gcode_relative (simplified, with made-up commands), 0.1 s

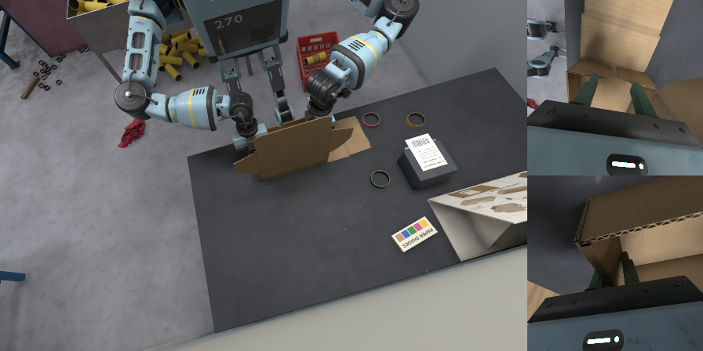R 510 -90 836, 36 0 -93, -1 100 0, 23. L 505 132 886, 3 0 -100, 100 2 3, 57. Base. Camera 985 -79 1692, -43 -1 -90, 25 96 -12

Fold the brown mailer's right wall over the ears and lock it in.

T1 G91 G1 X-0.2 Y-3.2 Z0.1 A0.2 B0.0 C0.1 S13.0
T2 G91 G1 X-0.5 Y-0.1 Z1.8 A0.0 B0.8 C0.0 S59.0
